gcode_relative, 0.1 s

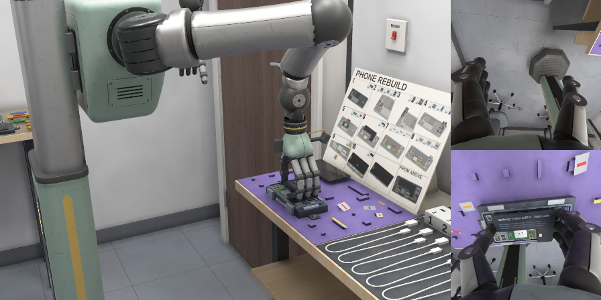R 450 -165 48, 1 -2 -100, -2 -100 2, 102, tips 0 -63 145, 23 57 147, 0 57 146, -23 58 147. L 379 349 255, 0 0 -100, 0 -100 0, 126, tips 0 76 145, 23 -74 147, 0 -74 147, -23 -74 147. Base. Camera -225 -1324 632, 36 87 -34, 92 -40 -4

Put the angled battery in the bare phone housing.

T1 G91 G1 X0.0 Y0.1 Z-1.7 A-0.1 B0.2 C0.2 S87.3
